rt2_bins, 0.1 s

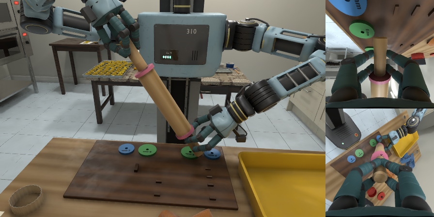R 403 -129 351, 1 54 -84, 55 70 46, 0, tips 20 -3 129, 19 7 130, -19 6 130, -19 -4 129. L 408 42 93, -1 -76 -66, 100 -1 0, 20, tips 19 19 130, 19 -18 131, -19 -18 131, -19 18 130. Base. Camera 943 -13 457, -89 -6 -44, -7 100 1

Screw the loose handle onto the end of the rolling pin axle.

0 128 129 128 126 150 93 254 128 128 128 128 128 128 128 128 128 128 128 128 128 128 128 128 128 128 243 128 128 128 128 128 128 128 128 128 128 128 128 128 128 128
